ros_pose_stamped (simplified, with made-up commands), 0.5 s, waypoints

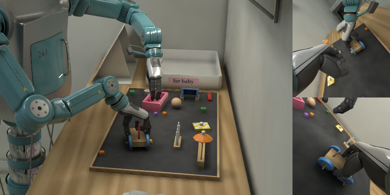R 445 46 38, 1 3 -100, 87 49 2, 28, tips 15 18 125, 15 75 125, 6 45 63. L 440 206 134, 0 0 -100, -58 82 0, 27, tips 15 -26 125, 24 -67 125, 6 -68 126. Base. Camera 1039 -1370 791, -34 86 -37, 93 37 1
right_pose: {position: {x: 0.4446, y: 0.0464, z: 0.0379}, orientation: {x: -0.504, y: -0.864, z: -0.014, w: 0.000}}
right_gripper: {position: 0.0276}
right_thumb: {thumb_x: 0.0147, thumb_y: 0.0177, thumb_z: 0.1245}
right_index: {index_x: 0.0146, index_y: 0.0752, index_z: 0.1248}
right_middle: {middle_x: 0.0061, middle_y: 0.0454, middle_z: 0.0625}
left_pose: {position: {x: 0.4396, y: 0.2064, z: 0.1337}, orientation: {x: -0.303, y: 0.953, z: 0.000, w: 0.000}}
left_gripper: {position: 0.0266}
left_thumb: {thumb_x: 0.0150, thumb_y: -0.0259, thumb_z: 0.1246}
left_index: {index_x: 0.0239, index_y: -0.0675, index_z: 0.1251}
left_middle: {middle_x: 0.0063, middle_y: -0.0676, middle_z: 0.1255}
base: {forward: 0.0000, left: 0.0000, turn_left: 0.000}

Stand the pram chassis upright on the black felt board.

right_pose: {position: {x: 0.4437, y: 0.0453, z: 0.0359}, orientation: {x: -0.504, y: -0.864, z: -0.012, w: 0.001}}
right_gripper: {position: 0.0344}
right_thumb: {thumb_x: 0.0147, thumb_y: 0.0117, thumb_z: 0.1245}
right_index: {index_x: 0.0145, index_y: 0.0809, index_z: 0.1248}
right_middle: {middle_x: 0.0061, middle_y: 0.0455, middle_z: 0.0626}
left_pose: {position: {x: 0.4395, y: 0.2064, z: 0.1336}, orientation: {x: -0.303, y: 0.953, z: 0.001, w: -0.001}}
left_gripper: {position: 0.0270}
left_thumb: {thumb_x: 0.0152, thumb_y: -0.0260, thumb_z: 0.1247}
left_middle: {middle_x: 0.0062, middle_y: -0.0667, middle_z: 0.1255}
base: {forward: -0.0005, left: -0.0004, turn_left: 0.001}
